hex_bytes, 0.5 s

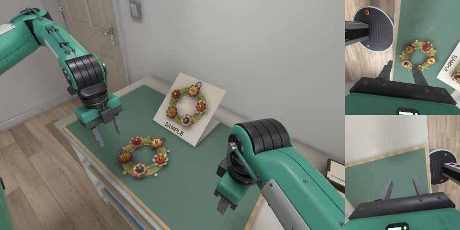R 141 431 194, 0 100 0, -69 0 -72, 55. L -189 406 373, 9 99 -8, 66 0 75, 55. Base. Camera 574, 1 65 76, 100 -1 0

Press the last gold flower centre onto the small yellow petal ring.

done
